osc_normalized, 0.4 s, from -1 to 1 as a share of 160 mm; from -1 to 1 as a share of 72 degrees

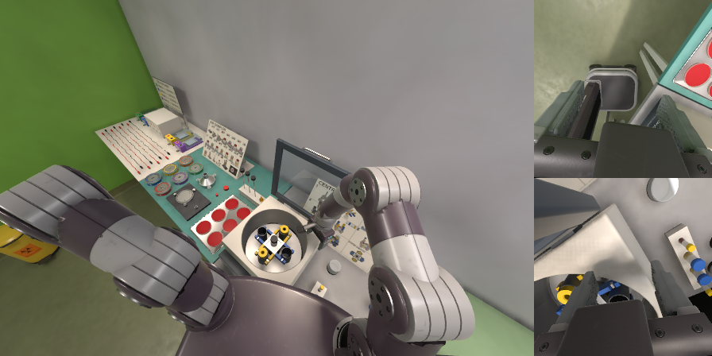R 385 -89 1011, 0 1 -100, -74 -68 0, 68. L 102 485 1067, 0 1 -100, 98 -18 0, 94. Base. Camera 18 23 1733, 66 18 -73, 26 -97 0

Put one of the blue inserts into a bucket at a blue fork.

[-0.117, -0.557, -0.082, 0.003, 0.005, 0.014, -0.46, 0.000, 0.000, 0.000, 0.000, 0.000, 0.000, -1.00, 0.000, 0.000, 0.000]
